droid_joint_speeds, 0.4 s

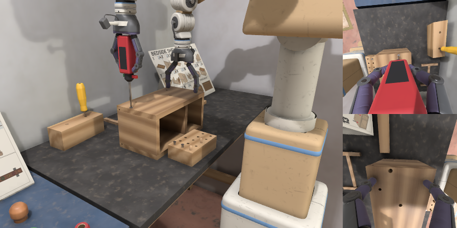R joints 83 1 -118 66 -61 4 -22, 412 -115 164, 0 1 -100, -100 1 0, 107, tips 0 -62 146, 0 61 146. L joints 103 5 -124 76 -62 19 -20, 442 147 279, 1 3 -100, 100 -5 1, 34, tips 0 23 144, 0 -28 145. Torso joints 678. Base. Camera -105 731 430, 52 -78 -36, -83 -55 0

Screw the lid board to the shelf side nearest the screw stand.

[0.00, 0.00, 0.00, 0.00, 0.00, 0.00, 0.00, 0.15, 0.000, 0.000, 0.000, 0.000, 0.000, 0.000, -0.01, 0.00, 0.00, 0.00, 0.01, -0.01, 0.00, 0.85, 0.000, 0.000, 0.000, 0.000, 0.000, 0.000, 0.000, 0.000, 0.000, 0.000]
